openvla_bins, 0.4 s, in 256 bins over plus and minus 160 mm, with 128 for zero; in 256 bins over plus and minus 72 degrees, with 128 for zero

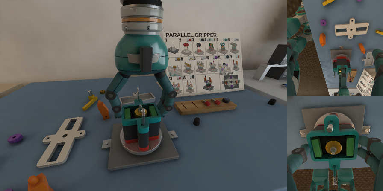R -4 32 232, -1 86 51, 99 -7 14, 79, tips 0 -52 146, 12 45 147, -12 45 147. L -288 -29 101, 30 79 53, -9 -53 84, 126, tips 0 75 145, 12 -74 147, -12 -74 147. Base. Head -9 30. Camera 251, 0 -86 -51

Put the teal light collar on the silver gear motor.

128 128 128 128 128 128 178 128 116 128 128 138 128 128 139 128 128 128 128 128 128 128 255 128 128 128 128 128 128 128 128 128 128 128 128 128 128
